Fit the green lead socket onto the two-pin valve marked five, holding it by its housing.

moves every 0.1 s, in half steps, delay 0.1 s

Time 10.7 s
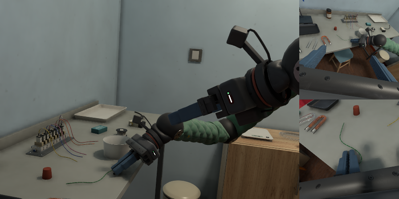C510 R479591436428556460450498587005e596589555 L522531373442548566572492569110e643578287

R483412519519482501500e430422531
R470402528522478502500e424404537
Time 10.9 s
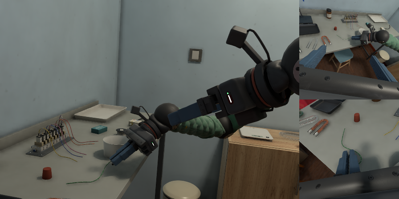C510 R478584437429558459446492584005e591584557 L522531373442548566572492569110e643578287

R462406534524476503500
R464430534525476504500
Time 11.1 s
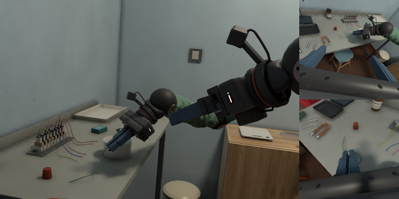C510 R474574440432561459439485578005e584575562 L522531373442548566572492569110e643578287

R471456527527474504500
R477476524527474504500
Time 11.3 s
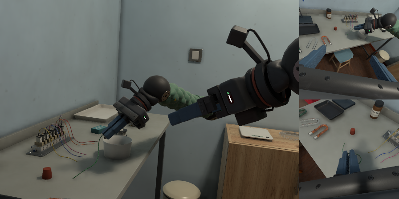C510 R470568443435563459433477571005e578565566 L522531373442548566572492569110e643578287

R478478523527474504500
R479482520527474504500
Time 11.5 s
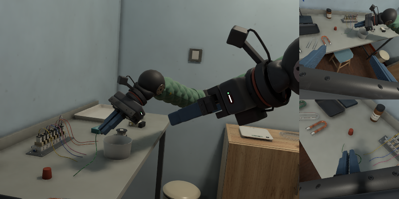C510 R467566446438567459427470561005e574558568 L522531373442548566572492569110e644578287

R477484521527474504500
R475486525527474504500
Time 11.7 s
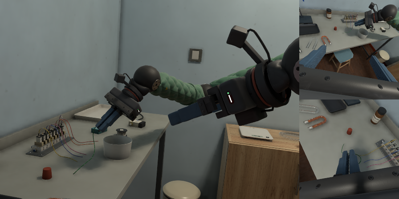C510 R465565448440570460422463551005e571553570 L522531373442548566572492569110e644578287

R475488525527474504500
R472488529528474505500
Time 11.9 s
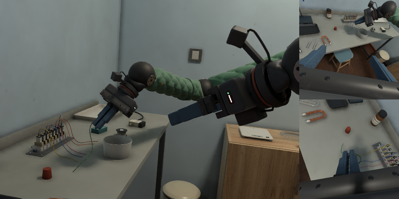C510 R462564450443573462419458540005e568547571 L522531373442548566572492569110e644578287

R469488531528474505500
R468492533529474503500
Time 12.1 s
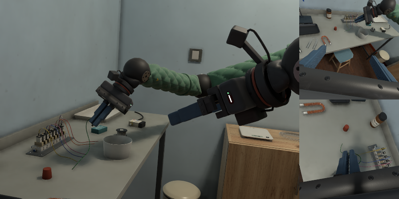C510 R459563453445576464416453528005e566541572 L522531373442548566572492569110e644578287

R469490531527474504500
R469490531528474505500
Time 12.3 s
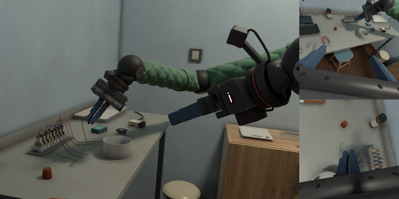C510 R455562456448579467415450515005e564536572 L522531373442548566572492569110e644578287

R469492531528474505500
R471494530527474504500
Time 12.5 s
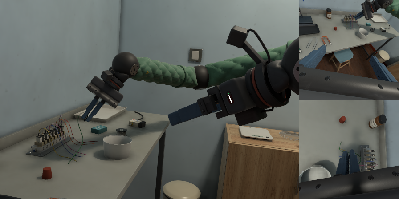C510 R452562459449581470415447501005e562531572 L522531373442548566572492569110e644578287

R469492531527474504500
R468492533527474504500
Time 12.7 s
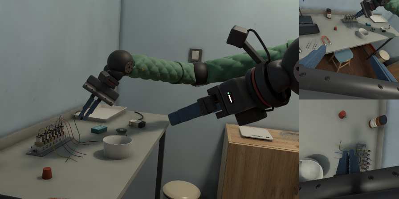C510 R448562462451583473416447488005e560527571 L522531373442548566572492569110e644578287

R468492533528476505500
R469494531528474505500
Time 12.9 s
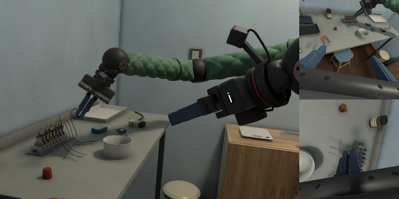C510 R445561465452585477419448475005e558523570 L522531373442548566572492569110e644578287

R471494530527474504500
R467494532527474504500
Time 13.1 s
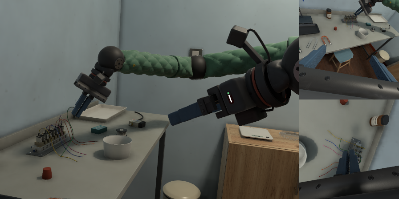C510 R441561468453586481422449463005e557520569 L522531373442548566572492569110e644578287

R468496533528474505500
R468496533528474505500
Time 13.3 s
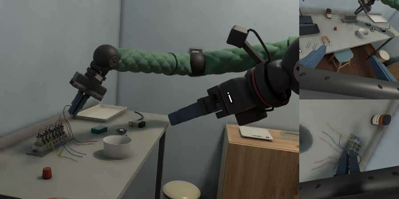C510 R438561471454587485427453451005e555516568 L522531373442548566572492569110e644578287

R470496532528476505500
R468496533528474505500
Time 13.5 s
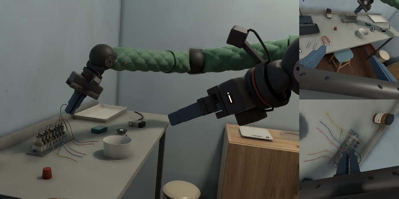C510 R434561474453588489433457440005e554513567 L522531373442548566572492569110e644578287

R469496531528474505500
R472498531527474504500
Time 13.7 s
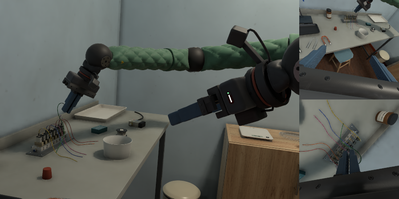C510 R430561478452588494440462430005e553511565 L522531373442548566572492569110e644578287

R474496528527476504500
R478498526528474505500
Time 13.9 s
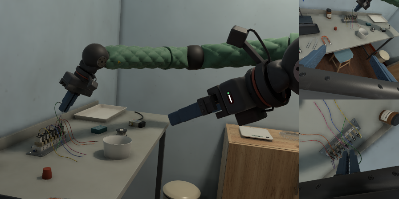C510 R427561481452588498447469421005e552508564 L522531373442548566572492569110e644578287

R484498520528474505500
R486500517528474505500
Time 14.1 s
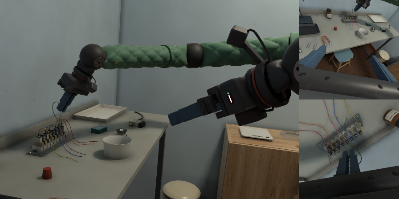C510 R425561483450587502455476414005e551506563 L522531373442548566572492569110e644578287

R486506517527476504500
R478534526524478503500
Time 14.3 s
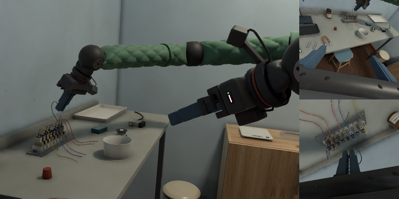C510 R423562484449586506464485408005e550504562 L522531373442548566572492569110e644578287

R470556532520482503500
R478566526515486503500
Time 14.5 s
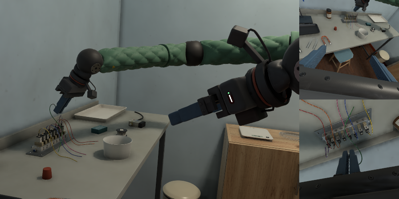C510 R420566487448585509471492405005e549504560 L522531373442548566572492569110e644578287

R492552511511490503500
R503528501
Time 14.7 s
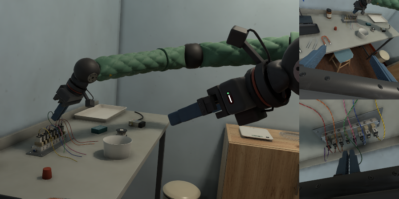C510 R418573489447584511475497403005e549506558 L522532373442548566572492569110e644578287

R504506500501498502500
hold
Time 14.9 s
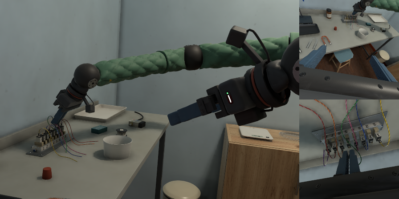C510 R418576489446583511477498403005e549508558 L522531373442548566572492569110e644578287

hold
R503504501502500499500
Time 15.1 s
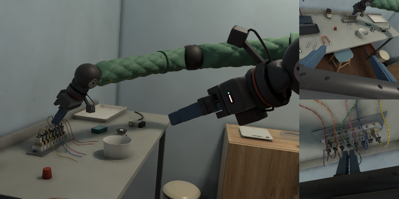C510 R418576489445583511477498403005e549508558 L522531373442548566572492569110e644578287

R504512498506498499500
R504514498
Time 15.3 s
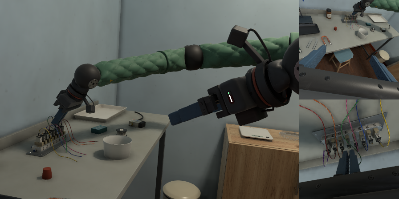C510 R418577489446583512477499403005e549508558 L522531373442548566572492569110e644578287

R503510501
R502504504
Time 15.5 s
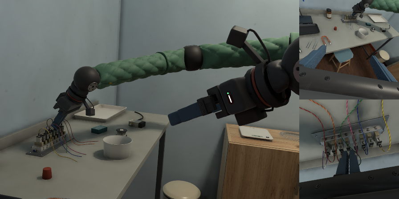C510 R418578488446583513478501402005e549508556 L522532373442548566572492569110e644578287

R504502503
hold
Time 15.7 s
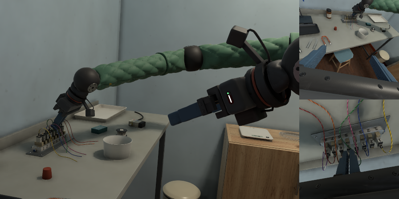C510 R418579489446583513478501402005e549509556 L522531373442548566572492569110e644578287

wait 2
R503500501
R503502501
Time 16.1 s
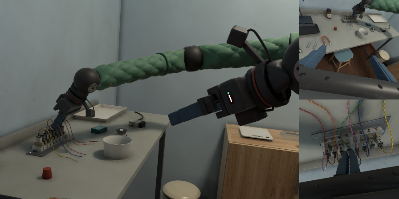C510 R418579489446583513478501402005e549509556 L522531373442548566572492569110e644578287

R503502501
R503502501
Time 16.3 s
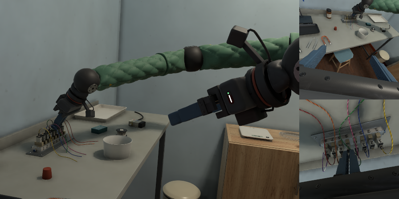C510 R418580488446583513478501402005e549509556 L522531373442548566572492569110e644578287

hold
R502500499
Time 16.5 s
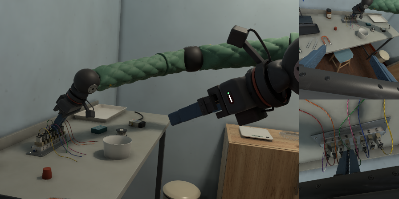C510 R418580488446583513478501402005e549509556 L522531373442548566572492569110e644578287

R503500501
R502500504
hold
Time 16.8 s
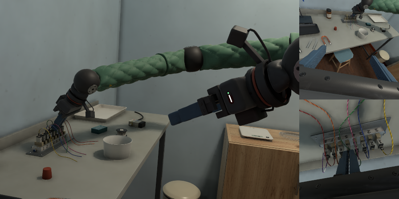C510 R418580488446583513478501403005e549510556 L522531373442548566572492569110e644578287

hold
R503500501
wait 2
R503502501
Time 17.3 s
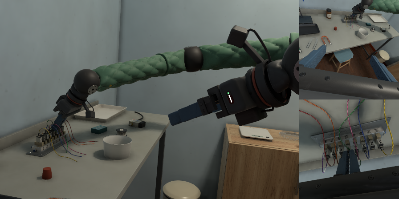C510 R418580488446583513478501402005e549510556 L522531373442548566572492569110e644578287

R503506501
R503508501
R503508501
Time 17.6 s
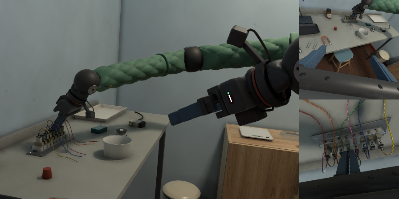C510 R418581488446583513478501402005e549510556 L522531373442548566572492569110e644578287

R503508501
R503508501
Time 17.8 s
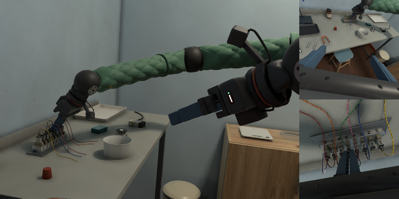C510 R418581488445583513478501402005e549510556 L522531373442548566572492569110e644578287

hold
hold
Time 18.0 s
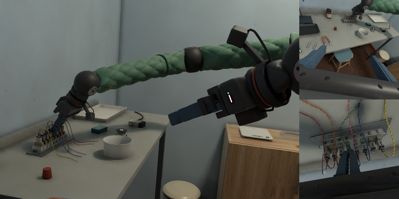C510 R418581488445583513478501402005e549510556 L522531373442548566572492569110e644578287

R503502501
R503500501
R503498501
R503496501
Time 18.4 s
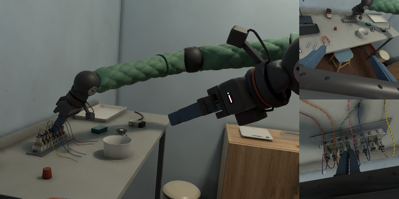C510 R418581488446583513478501402005e549510556 L522531373442548566572492569110e644578287

hold
hold
hold
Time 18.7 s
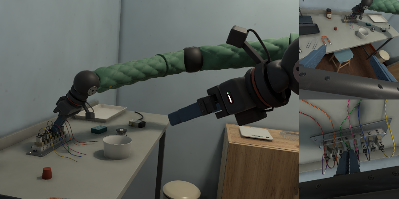C510 R418581488446583513478501402005e549510556 L522531373442548566572492569110e644578287

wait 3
R503494501
hold
hold
R503496501
R503498501500500500510
R503498501500500500505
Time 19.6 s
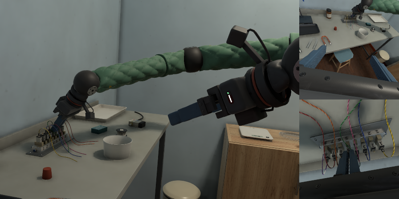C510 R418581488446583513478501402005e549510556 L522531373442548566572492569110e644578287

R503496501
R509488500
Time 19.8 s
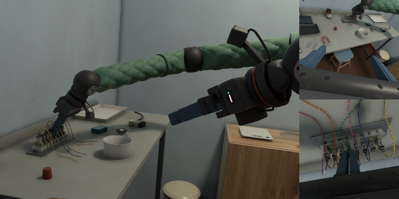C510 R418581488446583513478501403009e548510555 L522531373442548566572492569110e644578287

R518474499
R528458496
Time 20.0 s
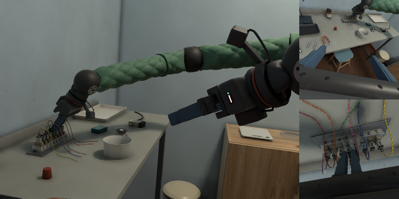C510 R419580488446583513478501402009e549510556 L522531373442548566572492569110e644578287

R537444496
R542436493
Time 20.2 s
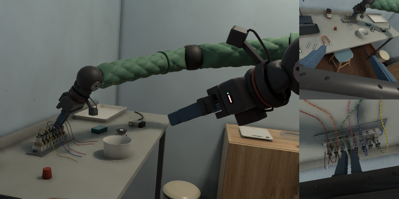C510 R422576487446583513478501402009e549508558 L522531373442548566572492569110e644578287

R544434492500500500514
R543436490
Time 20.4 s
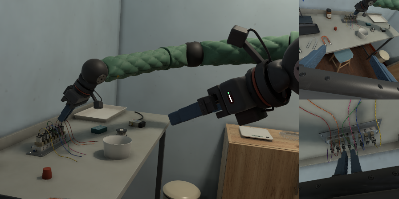C510 R426569487446583513478501402009e550504562 L522531373442548566572492569110e644578287

R539440492500500500528
R530452497
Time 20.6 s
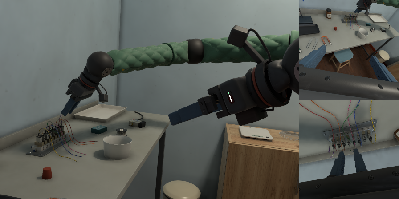C510 R430563485446583513478501402033e551501565 L522531373442548566572492569110e644578287

R521468497
R512482498
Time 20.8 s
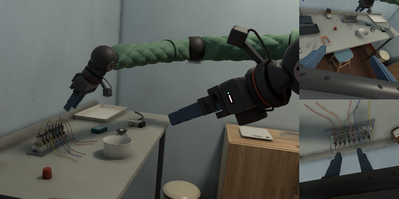C510 R433559485446583513478501402038e552498567 L522531373442548566572492569110e644578287

hold
hold
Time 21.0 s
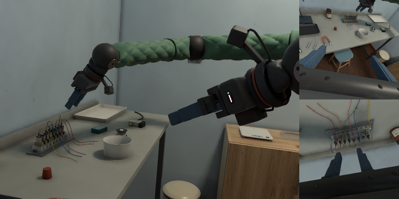C510 R434558484446583513478501402038e552497568 L522531373442548566572492569110e644578287

hold
hold
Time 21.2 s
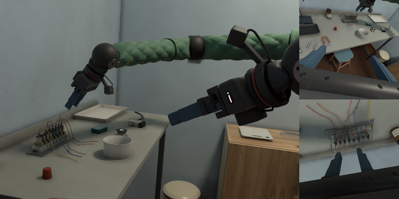C510 R434558484446583513478501402038e552497568 L522531373442548566572492569110e644578287

hold
hold
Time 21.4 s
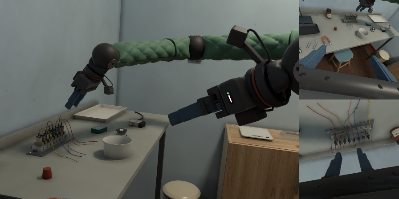C510 R434558484446583513478501402038e552497568 L522531373442548566572492569110e644578287

hold
hold
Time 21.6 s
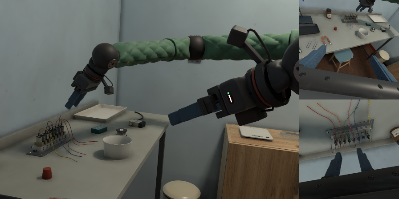C510 R434558484446583513478501402038e552497568 L522531373442548566572492569110e644578287

hold
hold
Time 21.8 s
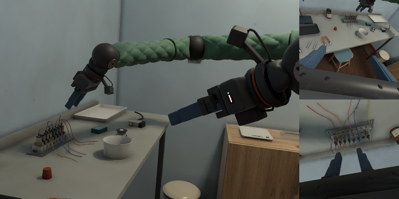C510 R434558484446583513478501402038e552497568 L522531373442548566572492569110e644578287

done
